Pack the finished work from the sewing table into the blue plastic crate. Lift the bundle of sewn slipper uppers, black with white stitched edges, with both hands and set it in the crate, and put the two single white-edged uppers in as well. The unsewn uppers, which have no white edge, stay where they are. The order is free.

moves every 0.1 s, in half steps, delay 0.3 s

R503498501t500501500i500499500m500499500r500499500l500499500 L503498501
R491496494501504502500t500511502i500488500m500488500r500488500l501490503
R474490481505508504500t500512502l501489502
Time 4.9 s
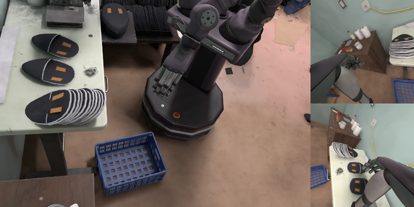C553 R472672511500600500442500418114t515476637i521609641m504609641r487610636l472611618e550577587 L547676408500600500558500582114t515524637i521391641m504391640r487390636l472389618e633584479

R452488464510516508500t500516501i500489500m500488500r500488500l500485501
R432488446512524512500t500514500i500488500m500488500r500488500l500488500
R418496430510532517500t500512500i500488500m500488500r500488500l500489500
R410506417507538519500t500512500i500488500m500488500r500488500l500488500
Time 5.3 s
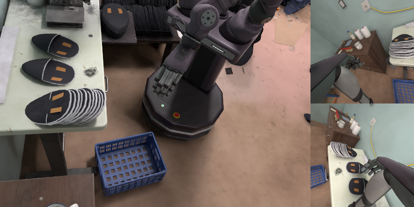C553 R469671509499600502439501421093t515489640i521597641m504597641r487598636l473598621e547578585 L547676408500600500558500582114t515524637i521391641m504391641r487390636l472389618e633584479

R409520412502542522500t500511500i500488500m500488500r500488500l500488500
R414534409497544525500t500510500i500488500m500488500r500488500l500488500
R425548415492544529500t500507500i500489500m500489500r500489500l500495500
R437558419488544531500t500505500i500495500m500495500r500495500l500496500
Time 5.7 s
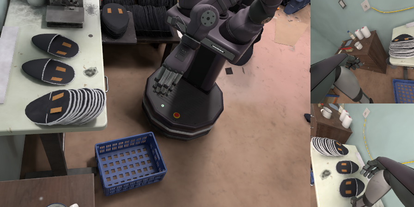C553 R455672498492599509426500433061t515505640i521581641m504582641r488582636l473581621e537582576 L547676408500600500558500582114t515524637i521391641m504391641r487390636l472389618e633584479

R447566425485542533500t500497500i500498499r500497500
R455572427483540534500t501511499i500491498m500495499
R463580431481538535500t499500500i500499500m500499500
R468584433480536536500t500501500
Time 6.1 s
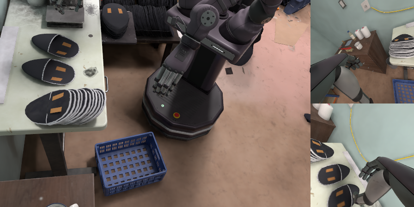C553 R443680485480598508413486453045t515512640i521572641m504572641r488572636l473574621e527588563 L547676408500600500558500582114t515524637i521391641m504391641r487390636l472389618e633584479

R473588437478534537500
R479590438479532539500t500499500
R483594440480530540500
R486596443480528540500
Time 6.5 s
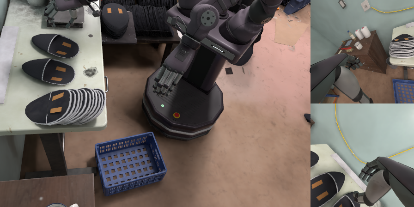C553 R436693475464593505410466473042t515514640i521570640m504571641r488571636l473574621e519598549 L547676408500600500558500582114t515524637i521391641m504391641r487390636l472389618e633584479

R489592448482526539500
R494584455483522538500
R496572463486518532500
R500560469491512527500
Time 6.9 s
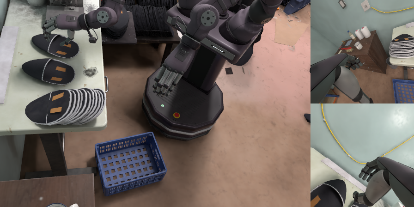C553 R432707466446584503416446492042t515513640i521570640m504571641r488571636l473574621e513614534 L547676408500600500558500582114t515524637i521391641m504391640r487390636l472389618e633584479

R501542478493508519500
R503524489
hold
R500502500499502503500
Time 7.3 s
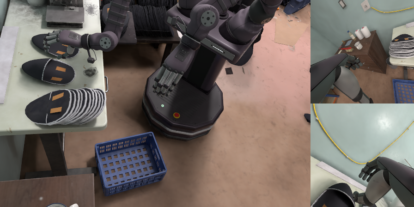C553 R431717460434575503425434502042t515513640i521570640m504571641r488571636l473574621e512628523 L547676408500600500558500582114t515524637i521391641m504391641r487390636l472389618e633584479

hold
hold
R501500502
R491510501
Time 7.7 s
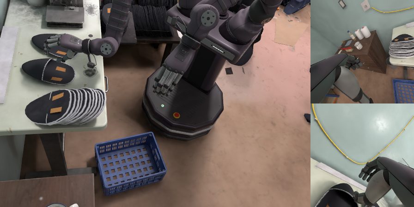C553 R431718459432574503427432504042t515513640i521570640m504571641r488571636l473574621e512631521 L547676408500600500558500582114t515524637i521391641m504391641r487390636l472389618e633584479

R478526502
R462544502
R449556505499500503500
R442564505
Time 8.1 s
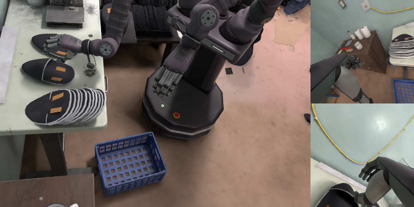C553 R430720459432573504427432504042t515513640i521570640m504571641r488571636l473574621e512633521 L547676408500600500558500582114t515524637i521391641m504391641r487390636l472389618e633584479

R441564503499500503500
R445560503
R454552505
R464540503
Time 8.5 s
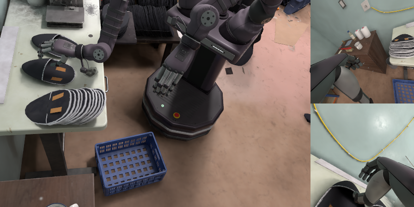C553 R421729460432573504427432504042t515513640i521570640m504571641r488571636l473574621e509643519 L547676408500600500558500582114t515524637i521391641m504391640r487390636l472389618e633584479

R474528504
R485514502
hold
hold
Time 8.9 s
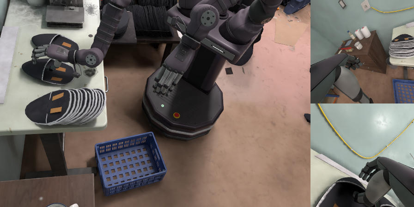C553 R414737460432573504427431504042t515513640i521570640m504571641r488571636l473574621e508653519 L547676408500600500558500582114t515524637i521391641m504391641r487390636l472389618e633584479

hold
hold
hold
R503498501
hold
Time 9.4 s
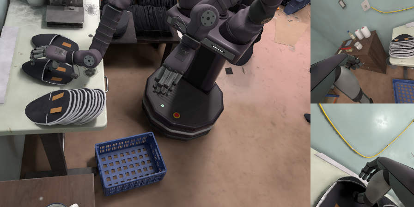C553 R413738460431573504427431504042t515513640i521570640m504571641r488571636l473574621e508654519 L547676408500600500558500582114t515524637i521391641m504391641r487390636l472389618e633584479

R504496502
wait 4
Rt500505500i500495500m500495500r500495500l500495500
hold
Rt500505500i500495500m500495500r500495500l500495500
Rt500504500i500495500m500495500r500495500l500495500
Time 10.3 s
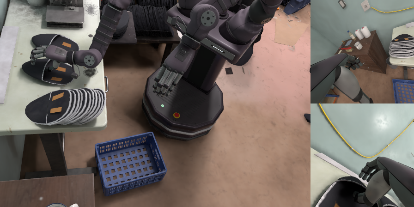C553 R413738461431573504427431504042t515514640i521570640m504571641r488571636l473574621e508654519 L547676408500600500558500582114t515524637i521391641m504391641r487390636l472389618e633584479

Rt500504500i500495500m500495500r500495500l500495500
Rt500504500i500495500m500495500r500495500l500495500
Rt500504500i500495500m500495500r500495500l500495500
Rt500504500i500495500m500495500r500495500l500495500
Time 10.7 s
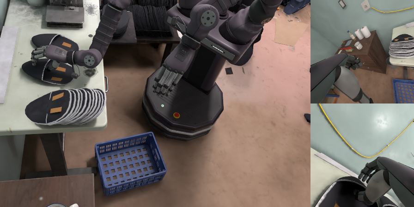C553 R413738461431573504427431504029t515520640i521563641m504564641r488564636l473567621e508654519 L547676408500600500558500582114t515524637i521391641m504391641r487390636l472389618e633584479

Rt500504500i500495500m500495500r500495500l500495500
Rt500504500i500495500m500495500r500495500l500495500
Rt499504500i500495500m500495500r500495500l500495500
Rt499505500i500495500m500495500r500495500l500495500
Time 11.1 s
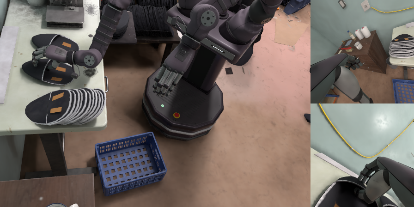C553 R413738461431573504427431504017t516525640i521557641m504557641r488557636l473560621e508654519 L547676408500600500558500582114t515524637i521391641m504391641r487390636l472389618e633584479

R503498501t500505500i500495500m500495500r500495500l500495500
Rt500505500i500495500m500494500r500495500l500495500
Rt500505500i500494500m500494500r500495500l500495500
Rt500505500i500494500m500494500r500495500l500495500
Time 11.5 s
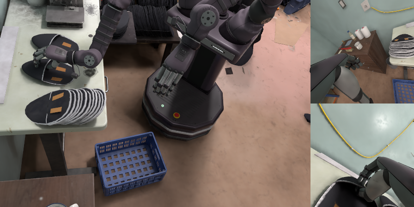C553 R413738461431573504427431504006t515530640i521551641m504551641r487551636l473554621e508654519 L547676408500600500558500582114t515524637i521391641m504391641r487390636l472389618e633584479

Rt500506499i500494499m500495499r500495500l500495500
Rt501509497i499494497m500496498
Rt502525491i497486493m501492495
Rt504538483i496479488m501489493
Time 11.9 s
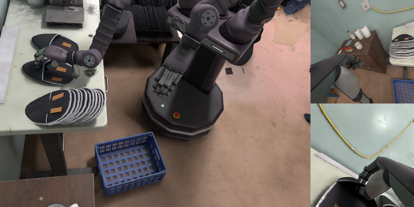C553 R413738460431573504427431504000t515532641i521547642m504546642r487545636l473548621e508654519 L547676408500600500558500582114t515524637i521391641m504391641r487390636l472389618e633584479

R503488501t505542480i496476487m501488493
R503474501
R507454500
R511434498m500488493e497452511
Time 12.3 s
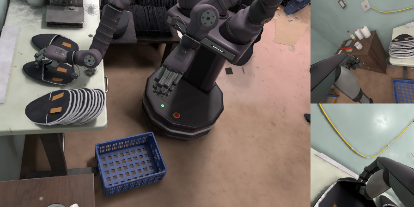C553 R413738460431573504427431504000t515533640i521546642m504544641r487542636l473545621e508654519 L547676408500600500558500582114t515524637i521391641m504391641r487390636l472389618e633584479

R521420496m500487493
R532410495t504539480i495475486
R538412493t504539480
R542420493
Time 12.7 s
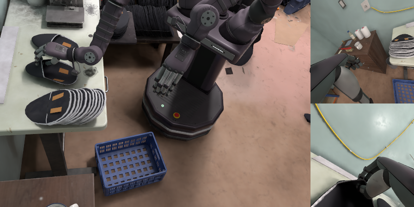C553 R415730460431573504427431504000t516537640i522547642m502542640r487542636l473545621e508647520 L547676408500600500558500582114t515524637i521391641m504391641r487390636l472389618e633584479

R536440494
hold
hold
hold
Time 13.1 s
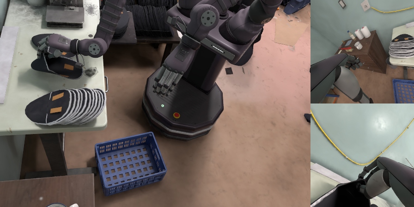C553 R420718459431573503427431504000t516537640i522547642m502541640r487542636l473545621e510635522 L547676408500600500558500582114t515524637i521391641m504391640r487390636l472389618e633584479

hold
hold
hold
hold
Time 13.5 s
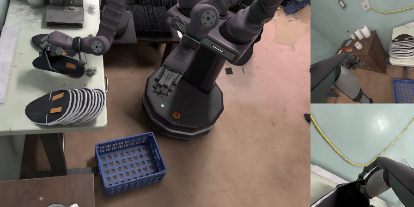C553 R422716459431573504427431504000t516537640i522547642m502541640r487542636l473545621e510634522 L547676408500600500558500582114t515524637i521391641m504391641r487390636l472389618e633584479

hold
hold
hold
hold
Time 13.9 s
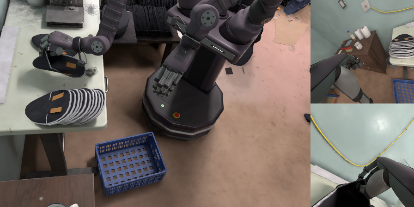C553 R422716459431573504427431504000t516537640i522547642m502541640r487542636l473545621e510634522 L547676408500600500558500582114t515524637i521391641m504391641r487390636l472389618e633584479

hold
hold
hold
hold
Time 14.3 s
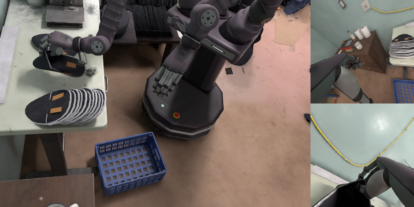C553 R422716459431573504427431504000t516537640i522547642m502541640r487542636l473545621e510634522 L547676408500600500558500582114t515524637i521391641m504391641r487390636l472389618e633584479

R524490502
R548484499500498496500
R578482497500496493500
R600486495500492488500
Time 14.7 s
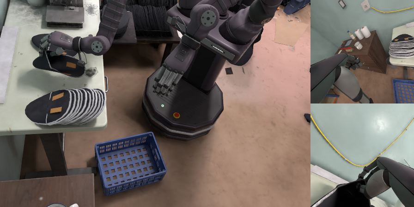C553 R422716459431573504427431504000t516537640i522547642m502541640r487542636l473545621e510633522 L547676408500600500558500582114t515524637i521391641m504391641r487390636l472389618e633584479

R622492493501490483500
R639496493501488478500
R647500492500486477500
R652504492502486476500
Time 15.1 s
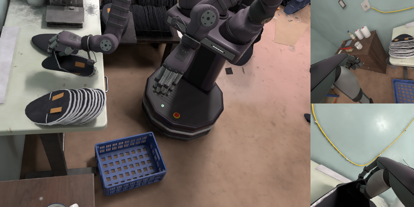C553 R436714458435576501424435502000t516537640i522547642m502541640r487542636l473545621e513625524 L547676408500600500558500582114t515524637i521391641m504391641r487390636l472389618e633584479

R652508492502484476500
R654510491503484475500
R651512490503484475500
R651516490503484475500
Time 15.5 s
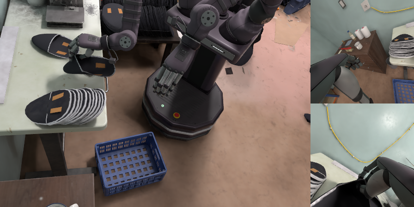C553 R459715456445584497417445495000t516537640i522547642m502541640r487542636l473545621e517616526 L547676408500600500558500582114t515524637i521391641m504391641r487390636l472389618e633584479

R650522489506484475500
R649530487506482475500
R643542485506482475500
R638556481507480477500
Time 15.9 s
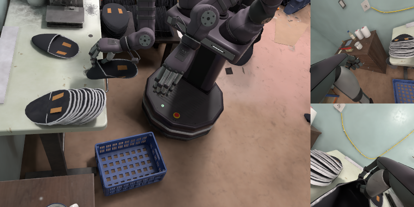C553 R483718454457590494411457487000t516537640i522547642m502541640r487542636l473545621e521611526 L547676408500600500558500582114t515524637i521391641m504391641r487390636l472389618e633584479

R630572479505480478500
R621584476506480480500
R608600474506480482500
R595612471507480484500
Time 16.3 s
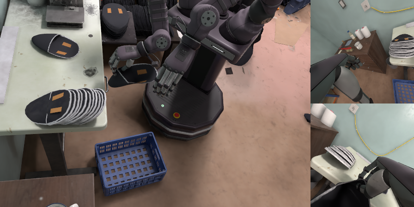C553 R505726451469595493408468476000t515537639i522547642m502541640r487542636l473545621e524612521 L547676408500600500558500582114t515524637i521391641m504391641r487390636l472389618e633584479

R577624469506480487500
R563632469504480488500
R547640466502480492500
R534644468501480495500
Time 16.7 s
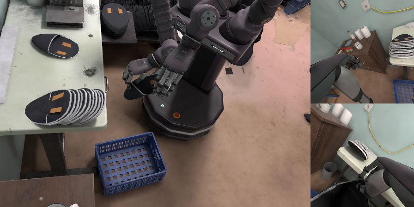C553 R519740447477597494409477467000t515538639i522547642m502541640r487542636l473545621e526620514 L547676408500600500558500582114t515524637i521391641m504391641r487390636l472389618e633584479

R522648468501482497500
R516650469501482497500
R512650469501482497500
R510650470501482497500
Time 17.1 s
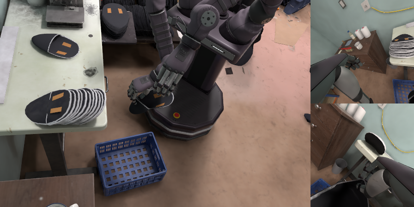C553 R527765441483598494412482456000t515538639i522546642m502542640r487542636l473545621e527641503 L547676407500600500558500582114t515524637i521391641m504391641r487390636l472389618e633584479

R511650472501484497500
R509650473501484497500
R509650476499484498500
R508648479499484498500
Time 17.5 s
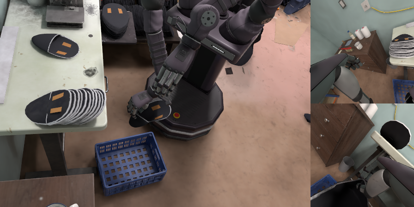C553 R529789436485599494416484448000t515538639i522546642m502542640r487542636l473545621e530662498 L547676407500600500558500582114t515524637i521391641m504391641r487390636l472389618e633584479

R508636483499484498500
R508620486500486500500
R506598491500488500500
R504576495500492500500
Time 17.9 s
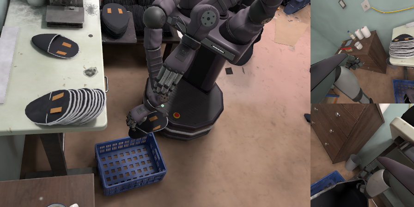C553 R531812432487599493421485441000t515538639i522546642m502542640r487542636l473545621e536683498 L547676407500600500558500582114t515524637i521391641m504391641r487390636l472389618e633584479

R503548498
hold
R500508500
hold
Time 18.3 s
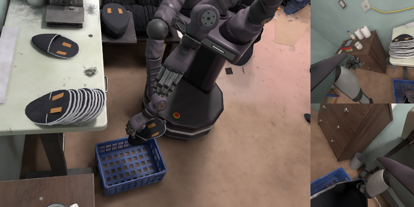C553 R532826431487599493424486437000t515538639i522546642m502542640r487542636l473545621e542697501 L547676407500600500558500582114t515524637i521391641m504391641r487390636l472389618e633584479

hold
hold
R501498502500498500500
hold
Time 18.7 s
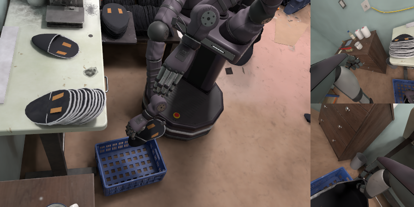C553 R532827431487599493424485437000t515538639i522546642m502542640r487542636l473545621e543699502 L547676407500600500558500582114t515524637i521391641m504391641r487390636l472389618e633584479

hold
hold
R500500500 L501500502
R500504500 L501504502
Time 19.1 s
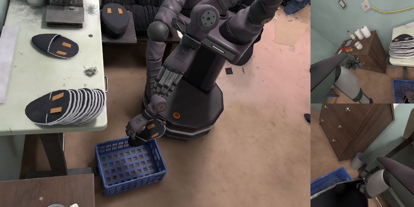C553 R532827431487599493424485436000t515538639i522546642m502542640r487542636l473545621e542699502 L547676407500600500558500582114t515524637i521391641m504391641r487390636l472389618e633584479

R500512500e502514499 L501512502e497516499
R499522503e500524500 L502522503e499526498
R501532502e499534498 L500532504e499538498
R500540500e497544499 L499540503e499546498
R500550500e500554500 L501550502e497554499
